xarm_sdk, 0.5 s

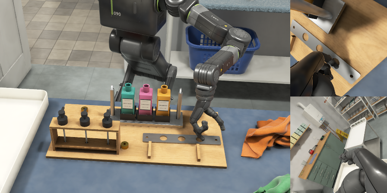R 497 -187 536, 83 53 -18, 50 -85 -17, 96, tips 15 -12 123, 21 106 124, 4 106 125, -13 107 122, -28 104 102. L 483 538 54, 13 69 -72, -24 72 65, 47, tips 15 -4 123, 16 -89 124, 6 -44 74, -10 -40 66, -22 -39 60. Base. Camera 1506 694 933, -75 -31 -59, -40 92 3
right.set_servo_cartesian([497.2, -187.0, 536.4, -136.4, -75.9, -12.1])
right.set_gripper_position(850)
right.move_thumb(14.9, -12.0, 123.1)
right.move_index(21.1, 105.6, 124.2)
right.move_middle(3.9, 106.3, 125.3)
right.move_ring(-12.6, 106.7, 121.6)
right.move_little(-28.2, 104.4, 102.2)
left.set_servo_cartesian([483.1, 538.4, 54.2, 137.8, 15.1, -174.9])
left.set_gripper_position(413)
left.move_thumb(15.3, -4.5, 123.1)
left.move_index(15.6, -88.6, 124.5)
left.move_middle(6.1, -43.6, 74.4)
left.move_ring(-10.2, -40.3, 66.0)
left.move_little(-21.8, -39.0, 59.8)
base.move(0.0, 0.0, 0.0)

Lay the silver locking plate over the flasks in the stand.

right.set_servo_cartesian([497.4, -186.3, 536.4, -136.4, -75.9, -12.2])
left.set_servo_cartesian([480.3, 545.0, 72.4, 137.4, 14.9, -175.0])
left.set_gripper_position(408)
left.move_thumb(14.7, -3.9, 123.2)
left.move_index(15.1, -88.2, 123.6)
left.move_middle(6.1, -43.9, 74.3)
left.move_ring(-10.1, -40.0, 66.8)
left.move_little(-21.4, -38.7, 60.0)
base.move(0.0, 0.1, 0.0)
